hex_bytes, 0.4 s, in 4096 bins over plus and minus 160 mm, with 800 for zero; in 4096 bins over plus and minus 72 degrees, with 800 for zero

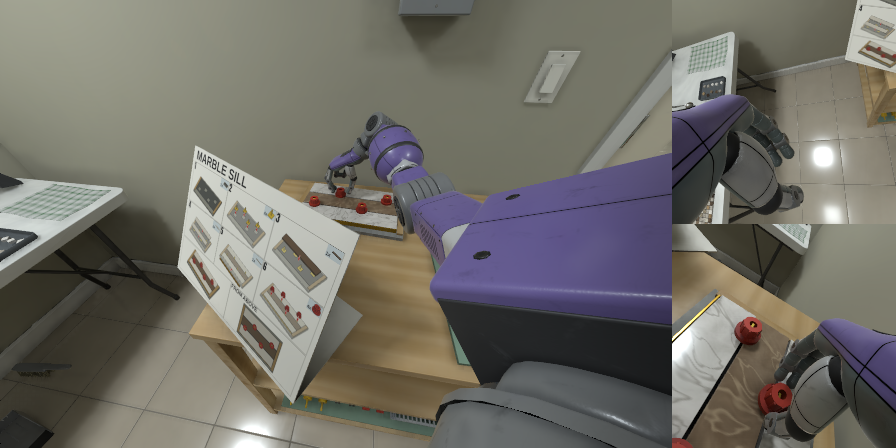R 17 406 634, 1 100 -1, -95 1 30, 35, tips 15 22 124, 23 71 126, 6 72 125, -10 40 66. L -538 23 0, 14 91 -40, 30 -42 -86, 30, tips 15 -24 125, 23 -69 125, 6 -69 125, -10 -40 66. Base. Head -49 41. Camera 458, 0 66 75, 100 0 0

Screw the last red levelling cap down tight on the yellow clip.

8107F981E7F5802866B8B7FE8598008017C98018077DB7F6800800800800800800800800800B0D800800800800800800800800800800800800800800800800800
